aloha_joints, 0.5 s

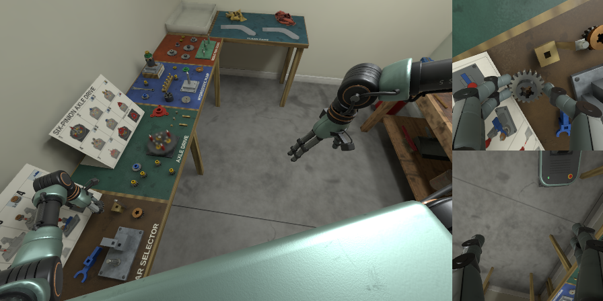R joints -21 117 130 -84 57 133, 368 -364 395, 0 0 -100, 0 100 0, 126, tips 0 -75 146, 12 74 147, -12 74 147. L joints 20 24 57 23 -79 28, 493 451 90, 0 0 -100, -76 -65 0, 46, tips 0 31 145, 12 -32 146, -12 -31 147. Torso joints 928. Base. Camera 123 -18 877, 54 -14 -83, -25 -97 0
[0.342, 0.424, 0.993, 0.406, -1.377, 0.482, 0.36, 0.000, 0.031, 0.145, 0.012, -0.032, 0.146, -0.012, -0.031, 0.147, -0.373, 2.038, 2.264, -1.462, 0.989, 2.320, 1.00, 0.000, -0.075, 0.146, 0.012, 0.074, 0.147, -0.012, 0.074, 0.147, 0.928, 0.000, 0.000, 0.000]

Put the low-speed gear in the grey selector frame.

[0.346, 0.420, 0.972, 0.403, -1.362, 0.476, 0.25, 0.000, 0.012, 0.140, 0.012, -0.015, 0.142, -0.012, -0.016, 0.143, -0.393, 2.044, 2.262, -1.473, 0.972, 2.327, 1.00, 0.000, -0.075, 0.146, 0.012, 0.074, 0.147, -0.012, 0.074, 0.147, 0.935, 0.000, 0.000, 0.000]
